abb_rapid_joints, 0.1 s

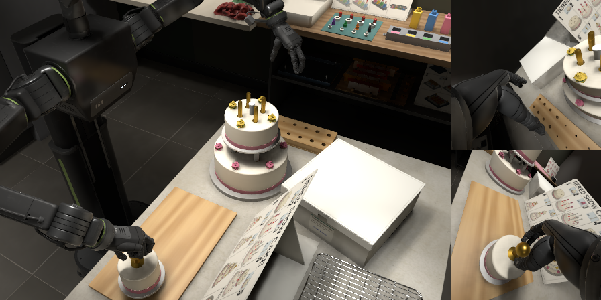R joints 113 78 -122 93 122 -54 -51, 496 -387 1024, 0 0 -100, 62 79 0, 34, tips 13 16 104, 20 63 105, 5 63 105, -8 34 56, -18 32 50. L joints 129 53 -117 90 101 -60 19, 589 266 1209, 0 0 -100, -96 28 0, 81, tips 12 11 103, 20 -89 104, 6 -90 105, -8 -34 56, -18 -33 50. Torso joints 769. Base. Camera 949 -733 1811, -37 64 -67, 88 48 -2
T_ROB_R: MoveAbsJ [113.1,78.1,-122.1,92.5,122.2,-53.7,-50.6], vmax, fine, tool0;
T_ROB_R: g_MoveTo 33.9;
T_ROB_R: Set_thumb [12.8,16.4,104.5];
T_ROB_R: Set_index [19.6,62.5,105.1];
T_ROB_R: Set_middle [5.1,63.4,104.8];
T_ROB_R: Set_ring [-8.3,33.8,55.6];
T_ROB_R: Set_little [-17.9,32.4,49.8];
T_ROB_L: MoveAbsJ [129.3,52.8,-117.3,90.1,101.0,-59.9,19.4], vmax, fine, tool0;
T_ROB_L: g_MoveTo 80.6;
T_ROB_L: Set_thumb [12.5,10.5,103.2];
T_ROB_L: Set_index [20.5,-89.0,104.4];
T_ROB_L: Set_middle [5.5,-89.7,105.4];
T_ROB_L: Set_ring [-8.3,-33.7,55.5];
T_ROB_L: Set_little [-18.2,-32.8,49.6];
Set_torso [769.0];
Set_base [0.0,0.0,0.0];

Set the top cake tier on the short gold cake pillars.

T_ROB_R: MoveAbsJ [112.8,78.0,-122.2,92.5,122.3,-53.3,-50.7], vmax, fine, tool0;
T_ROB_R: g_MoveTo 26.8;
T_ROB_R: Set_thumb [12.8,20.4,104.5];
T_ROB_R: Set_index [19.6,59.4,105.1];
T_ROB_R: Set_middle [5.1,59.4,104.8];
T_ROB_R: Set_ring [-8.4,33.9,55.7];
T_ROB_R: Set_little [-17.7,32.3,49.7];
T_ROB_L: Set_thumb [12.5,10.9,102.8];
T_ROB_L: Set_index [20.4,-88.7,104.5];
T_ROB_L: Set_middle [5.4,-89.3,105.3];
T_ROB_L: Set_ring [-8.3,-33.5,55.1];
T_ROB_L: Set_little [-17.9,-33.1,49.3];
Set_base [0.1,0.1,0.0];
